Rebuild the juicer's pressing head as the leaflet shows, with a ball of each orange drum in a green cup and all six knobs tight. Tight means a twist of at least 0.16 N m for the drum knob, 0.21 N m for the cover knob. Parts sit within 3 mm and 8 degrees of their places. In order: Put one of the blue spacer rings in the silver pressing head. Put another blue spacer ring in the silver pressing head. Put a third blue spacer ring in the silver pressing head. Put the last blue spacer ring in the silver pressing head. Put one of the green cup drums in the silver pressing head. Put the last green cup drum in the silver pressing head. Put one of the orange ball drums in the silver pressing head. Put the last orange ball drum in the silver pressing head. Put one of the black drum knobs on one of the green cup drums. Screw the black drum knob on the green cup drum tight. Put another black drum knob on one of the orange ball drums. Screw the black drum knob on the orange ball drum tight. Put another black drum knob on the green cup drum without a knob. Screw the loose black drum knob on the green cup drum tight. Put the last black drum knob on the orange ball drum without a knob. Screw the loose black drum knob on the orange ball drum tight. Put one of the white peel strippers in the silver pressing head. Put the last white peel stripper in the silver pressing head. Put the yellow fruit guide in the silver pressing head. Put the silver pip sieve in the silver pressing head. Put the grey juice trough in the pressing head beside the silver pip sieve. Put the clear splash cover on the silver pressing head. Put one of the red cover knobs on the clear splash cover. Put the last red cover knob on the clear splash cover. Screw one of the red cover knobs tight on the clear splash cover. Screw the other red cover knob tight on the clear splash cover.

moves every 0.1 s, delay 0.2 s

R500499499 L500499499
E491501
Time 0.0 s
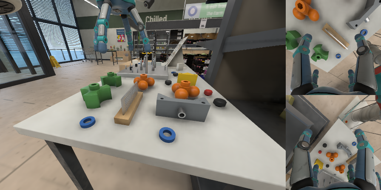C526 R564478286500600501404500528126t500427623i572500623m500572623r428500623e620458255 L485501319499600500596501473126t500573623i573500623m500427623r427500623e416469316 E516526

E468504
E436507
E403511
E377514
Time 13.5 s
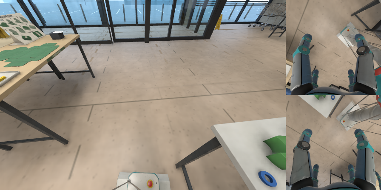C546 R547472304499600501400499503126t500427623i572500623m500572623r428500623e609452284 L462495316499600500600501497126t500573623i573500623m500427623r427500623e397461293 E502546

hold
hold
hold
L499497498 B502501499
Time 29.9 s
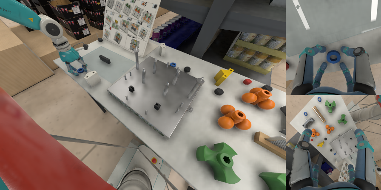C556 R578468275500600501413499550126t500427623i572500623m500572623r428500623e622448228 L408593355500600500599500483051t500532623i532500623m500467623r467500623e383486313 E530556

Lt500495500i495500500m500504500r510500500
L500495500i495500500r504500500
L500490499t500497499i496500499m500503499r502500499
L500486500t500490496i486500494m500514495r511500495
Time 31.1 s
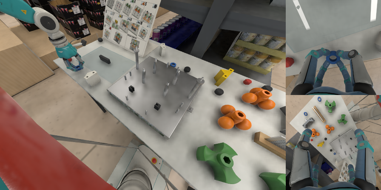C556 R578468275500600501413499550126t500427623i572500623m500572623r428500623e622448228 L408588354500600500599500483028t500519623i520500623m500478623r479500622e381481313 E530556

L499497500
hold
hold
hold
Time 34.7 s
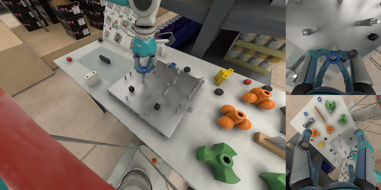C556 R578468275500600501413499550126t500427623i572500623m500572623r428500623e622448228 L500568327500600500577500437028t500519623i520500623m500478623r479500622e431493330 E530556

L500525499i479499489m501521489r519499491
L500521499
L499518499
L500515499
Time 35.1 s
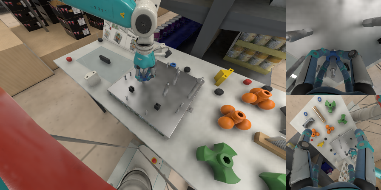C556 R578468275500600501413499550126t500427623i572500623m500572623r428500623e622448228 L500580327500600500577500437028t500519623i520500623m500478623r479500622e433499328 E530556

L499512500
L499506499
L500501499
hold
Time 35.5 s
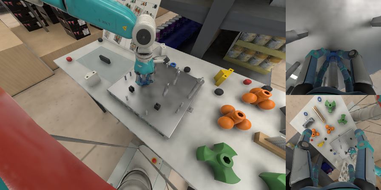C556 R578468275500600501413499550126t500427623i572500623m500572623r428500623e623448228 L500586327500600500577500437028t500519623i520500623m500478622r479500622e434502326 E530556

hold
E493500
E471497
E438494
E404490
E378487
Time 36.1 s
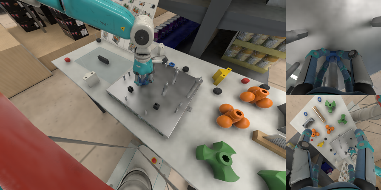C556 R576468277500600501412499547126t500427623i572500623m500572623r428500623e623448232 L497586327500600500579500439028t500519623i520500623m500478622r479500622e431502323 E528556

E365485
E365485
E381487
L500500499 E410490
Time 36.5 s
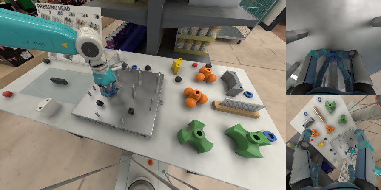C553 R548469305499600501400499503126t500427623i572500623m500572623r428500623e610449286 L455587315500600500598500481028t500519623i520500623m500478622r479500622e398503283 E502553

E447494
hold
hold
Li480499490r519499491
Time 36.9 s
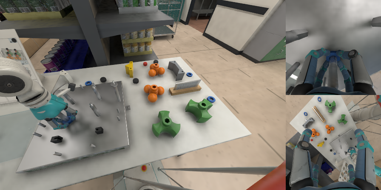C550 R512470318499600500408499461126t500427623i572500623m500572623r428500623e576450326 L424588288500600500597500524028t500519623i520500623m500478622r479500622e385504234 E477550

hold
hold
hold
R505503500500498500500e508498499 L500499499t500490496i485499494m500515494r514499494
R511511500500496500500t500504500i496500500m500496500r504500500e519496497 L500498499t500497499i496500499m500505499r504500499
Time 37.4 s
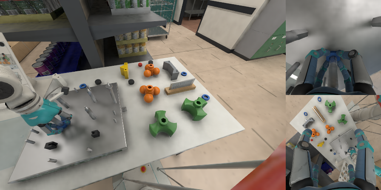C550 R509470318499600500409499458126t500427623i572500623m500572623r428500623e573450329 L422588285500600500596500527028t500519623i520500623m500478622r479500622e385504230 E475550

R519525500500493500500t500509503i486500504m500486504r514500504e531496494 L500497499t500501500i501500500m500499500r499500500
R524537500500490500500t500503500i498500500m500498500r502500500e540497491 L501496499t500502500i502500500m500498500r498500500
R529546500500488500500t500503499i498500499m500498499r502500499e540510491 L501490500t500503499i503500499m500497499r497500499
R531551500500487500500t500505498e539522491 L500481500t500505500i504500500m500496500r496500500
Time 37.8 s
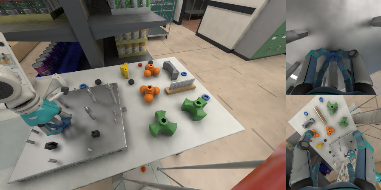C550 R515478319499600500413499451119t500433625i565500625m500565625r435500625e581449327 L422588285500600500596500527031t500521623i522500623m500477623r477500623e385504230 E475550

R533553500500486500500t500502499i499500499m500499499r501500499e540524488 L500466499t500507500i507500500m500493500r493500500
R533553500500486500500t500503499i494500499m500494499r506500499 L500454499t500506500m500496500r495500500
R534552499500486500500t500503500i496500500m500496500r504500500 L501449499m500498500r497500500
R534551498500487500500t500507501i493500500m500493500r507500500 L501453499500499500500
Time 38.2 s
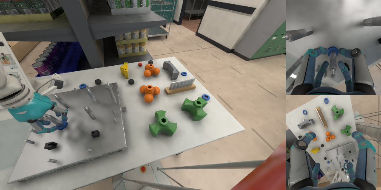C550 R528501319499600501424500435115t500437623i565500624m500565624r435500624e598455323 L422578285500600500596500527042t500527623i527500623m500472623r472500623e382500230 E475550

R535551499500487501500t500509501 L499461498499494500500
R535551500500486500500t500509500i492500500m500492500r508500500 L496469495499490500500
R535551502500486500500t500507500i496500500m500496500r504500500 L492475491500488500500
R535551503500486500500t500505500i493500500m500493500r507500500 L488478488500487500500
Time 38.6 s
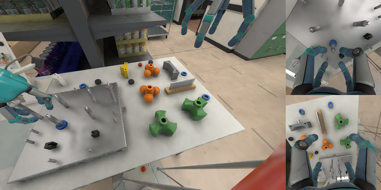C550 R543524320499600500439500421099t500445624i558500623m500558623r442500623e613463315 L422560285500600500595500532045t500529623i530500623m500471623r471500622e378491230 E475550

R536550504500487500500t500505500i496500500m500496500r504500500 L484483484500486500500
R536550504501487500500t500505500i492500500m500492500r508500500 L481486480500485500500t500503500i502500500m500497500r497500500
R535550505501486501500t500506500i490500500m500490500r510500500 L474489475500482500500
R535550505500486500500t500506500i492500500m500492500r508500500 L469490473500480500500t500504500i504500500m500496500r496500500
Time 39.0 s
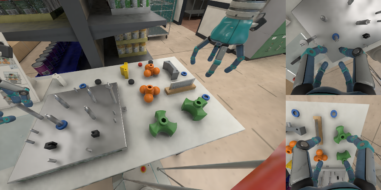C550 R558547322500600500456500410086t500452624i551500623m500551623r449500623e623467306 L416552279500600500586500551046t500530623i530500623m500471623r471500622e373486224 E475550

R534551505500487500500t500506500 L469493476500482500500
R532552505501487500500t500508500i492500500m500492500r508500500 L471495482500484500500i502500500
R528550505501487500500t500505500i495500500m500495500r505500500e499519498 L469497483499483500500
R522545504501488500500t500505500i495500500m500495500r505500500 L467497482500482500500
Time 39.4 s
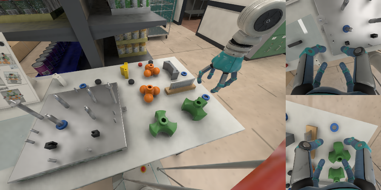C550 R573569324500600500475500403070t500459624i543500623m500543623r457500623e627473302 L403549269500600501570500572054t500534623i533500623m500467623r467500623e366481210 E475550

R513532502501492500500t500502499i497500499m500497499r503500499 L473499486500485500500
R506519500500495500500t500510498i487500497m500487497r513500497 L484503491500490500500
R502508500t500502500i497500500m500497500r503500500 L494502496
R501502500t500507498i491500498m500491498r509500498 L498500498500499500500
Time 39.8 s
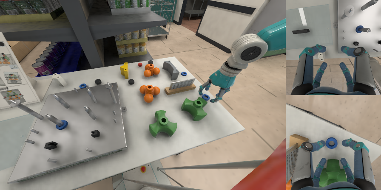C550 R581587326500600500490500400058t500465623i536500623m500536623r464500623e626482301 L392549263500600500551500586054t500534623i534500623m500466623r467500623e364477199 E475550

Rt500497501i503500501m500503501r497500501
hold
L501498500
hold
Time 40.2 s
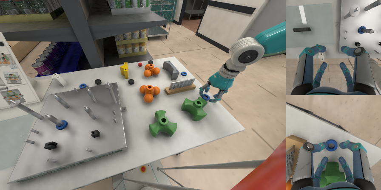C550 R581589326500600500491500400048t500469623i531500622m500531622r469500622e625483301 L390550262500600500549500587054t500534623i534500623m500466623r466500623e364477197 E475550

R500497500t500499500
hold
hold
hold
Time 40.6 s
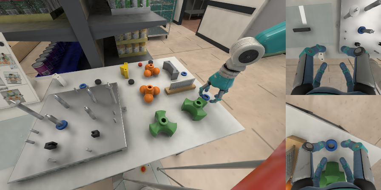C550 R581588326500600500491500400054t500467623i533500623m500533623r467500623e625483301 L391550262500600500549500587054t500534623i534500623m500466623r466500623e364477198 E475550

R500501502
R501504504
R501508505
R501512504
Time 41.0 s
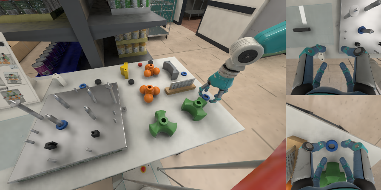C550 R581589327500600500491500400054t500466623i533500623m500534623r466500623e625483301 L391550262500600500549500587054t500534623i534500623m500466623r466500623e363477198 E475550

R501511501
R501507500
R500503500
hold
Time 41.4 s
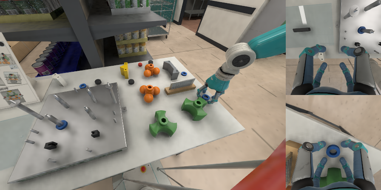C550 R582594328500600500491500400054t500466623i534500623m500534623r466500623e623487302 L391550262500600500549500587054t500534623i534500623m500466623r466500623e364477198 E475550

hold
hold
Rt500508500i492500500m500492500r508500500
Rt500512500i489500500m500488500r511500500
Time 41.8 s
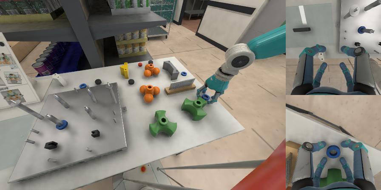C550 R582594329500600500491500400053t500467623i534500623m500534623r467500623e623488302 L391550262500600500549500587054t500534623i534500623m500466623r466500623e364477198 E475550

R500498499t500512500i489500500m500488500r512500500
R500493498t500508500i489500500m500490500r511500500
R500488499t500506498i490500497m500490497r510500497
R500485499t500512494i482500492m500481491r517500492
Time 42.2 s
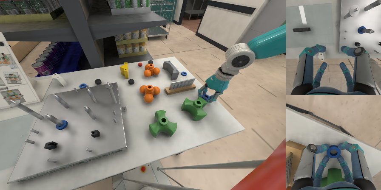C550 R582594328500600500491500400032t500478623i524500623m500523623r477500623e623487302 L391550262500600500549500587054t500534623i534500623m500466623r466500623e364477198 E475550

R500488499t500518490i476500486m500475485r524500486
Rt500517491m500476486r522500487
R500497500
Rt500516492i478500488m500477487
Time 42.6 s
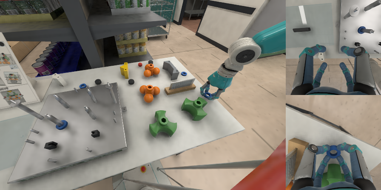C550 R581589328500600500491500400028t500480622i521500622m500521622r480500622e625484302 L391550262500600500549500587054t500534623i534500623m500466623r466500623e364477198 E475550

hold
R500495499
R501489499
R501478500
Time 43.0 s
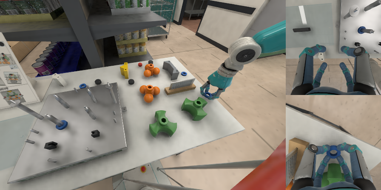C550 R581589328500600500491500400028t500480622i521500622m500521622r480500622e625484302 L391550262500600500549500587054t500534623i534500623m500466623r466500623e364477198 E475550

R500465500
R500454500
R500446500
R501445501
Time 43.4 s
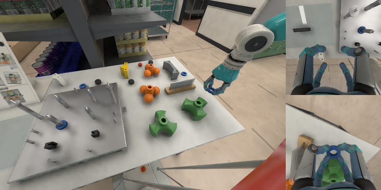C550 R581578328500600500491500400028t500480622i521500622m500521622r480500622e627478301 L391550262500600500549500587054t500534623i534500623m500466623r466500623e363477198 E475550

R502448501
R501454502
R500459502
R500469501
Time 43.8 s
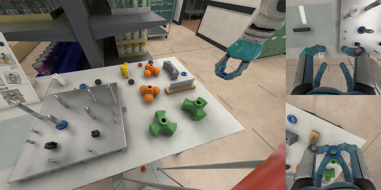C550 R582556329500600500491500400028t500480622i521500622m500521622r480500622e631462297 L391550262500600500549500587054t500534623i534500623m500466623r466500623e364477198 E475550

R500482500
R500493500
hold
hold
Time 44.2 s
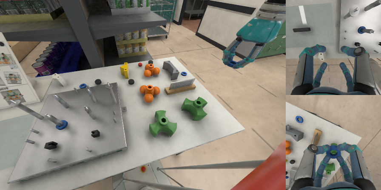C550 R582545329500600500491500400028t500480622i521500622m500521622r480500622e632454294 L391550262500600500549500587054t500534623i534500623m500466623r466500623e364477198 E475550

hold
R500498499 L499498499 B500499501
B500499509
Ri477499488r521499489 B500499525
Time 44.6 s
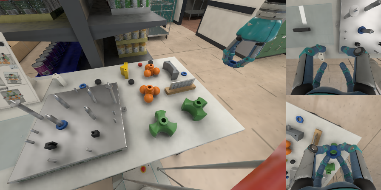C550 R582545329500600500491500400028t500480622i521500622m500521622r480500622e632454294 L391550262500600500549500587054t500534623i534500623m500466623r466500623e364477198 E475550

R499499500 B500499543
L500499498 B499500556
B499501564
L500499499 B500503568
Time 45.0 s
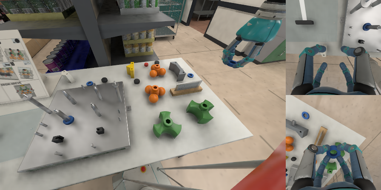C550 R581545329500600500491500400028t500480622i521500622m500521622r480500622e633454292 L390549262500600500549500587054t500534623i534500623m500466623r466500623e363477201 E475550

R500499500 L500498499 B500505567
B500506560
B501508549
R501498499 B501509533
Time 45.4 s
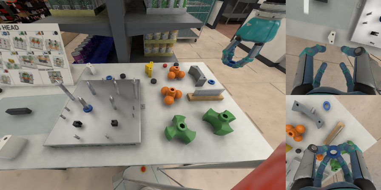C550 R581546329500600500491500400028t500480622i521500622m500521622r480500622e633454291 L390550262500600500549500587054t500534623i534500623m500466623r466500623e363477200 E475550

Ri477499487r521499489 L500499501 B500511514
R502498499 L502499502
R503498497 L502497499
hold
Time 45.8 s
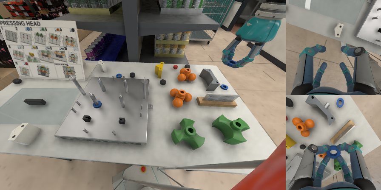C550 R581545329500600500491500400028t500480622i521500622m500521622r480500622e632454294 L390550262500600500549500587054t500534623i534500623m500466623r466500623e364477197 E475550

Ri477499487r521499489
Ri477499487r521499489
Ri477499487r521499489
Rt500516491i477499487r521499489 L501498498
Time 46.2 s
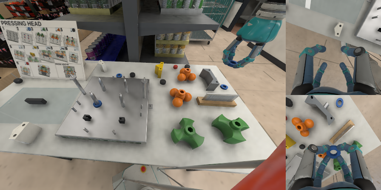C550 R582545329500600500491500400028t500480622i521500622m500521622r480500622e632454293 L390550262500600500549500587054t500534623i534500623m500466623r466500623e364477197 E475550

R500498499i477499487r521499489
Ri477499487r521499489
R499499500i477499487r521498489 B500500500
R494497498500501500500i477498487r521498489
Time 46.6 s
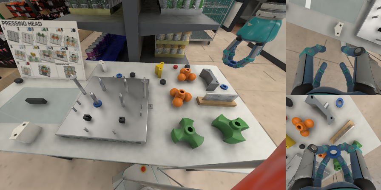C550 R582545329500600500491500400028t500480622i521500622m500521622r480500622e632454294 L390550262500600500549500587054t500534623i534500623m500466623r466500623e363477198 E475550

R486496494500502500500t500516492i477498487r521498489
R471498491500504500500i477498487r521498489
R456501489500506500500i477498487r521498489
R446504486500508500500i477498487r520498489
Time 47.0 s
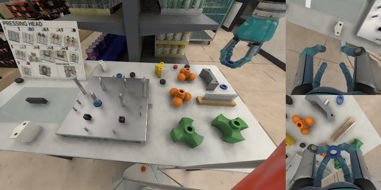C550 R577545328500600500489500401028t500480622i521500622m500521622r480500622e631455296 L390549262500600500549500587054t500534623i534500623m500466623r466500623e363477198 E475550

R441506484500509500500i477498487r520498489
R440507483500509500500i477498487r520498489
R440507483500509499500i477498487r521498489
R440507483500509499500i477498487r521498489 L500499500
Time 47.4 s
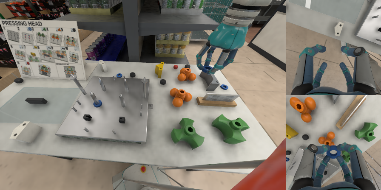C550 R554548322500600500478500403028t500480622i521500622m500521622r480500622e623469306 L390550262500600500549500587054t500534623i534500623m500466623r466500623e363477197 E475550

R439507483500509500500i477498487r521498489
R439508483500509501500i477498487r521498489
R440508484501509500500i477498487r521498489
R439507488501508500500i477498487r521498489
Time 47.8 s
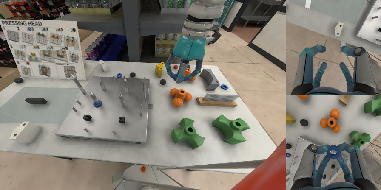C550 R528552315500600500465500406028t500480622i521500622m500521622r480500622e602486318 L390550262500600500549500587054t500534623i534500623m500466623r466500623e364477197 E475550

R437506492500508500500i477498487r521498489
R437505496500509500500i477498487r521498489
R439506498500509500500i477498487r521498489
R446508498501508501500i477498487r521498489
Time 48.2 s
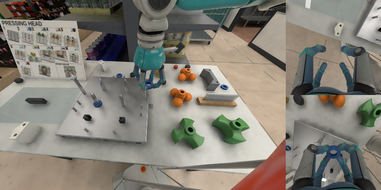C550 R501555310500600500453500412028t500480622i521500622m500521622r480500622e575497322 L390550262500600500549500587054t500534623i534500623m500466623r466500623e364477197 E475550

R457510498501506501500i477498488r521498490
R474511499500504501500i477498488r521498490
R488511500500502501500i477498487r521498489
Ri477498487r521498489
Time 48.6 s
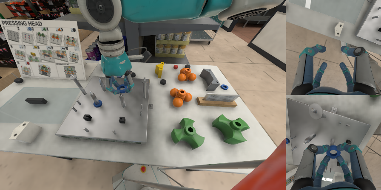C550 R480560310500600500444500417028t500480622i521500622m500521622r480500622e552501319 L390550262500600500549500587054t500534623i534500623m500466623r466500623e364477197 E475550

R500501499i477498487r521498489
Ri478498487r521498489
Ri478498488r521498489
Rt500515492i478498488m500478488r520497489
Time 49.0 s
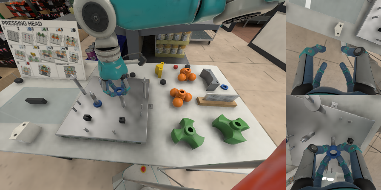C550 R478563310500600500443500418028t500480622i521500622m500521622r480500622e549502318 L390550262500600500549500587054t500534623i534500623m500466623r466500623e364477197 E475550

R502502500t500514493i479497489m500479489r519497490
R502506500i480497489m500480489r518497490
R501509499i480497490m500480490r518497492
R500512498t500513494i481497490m500481490r517497492
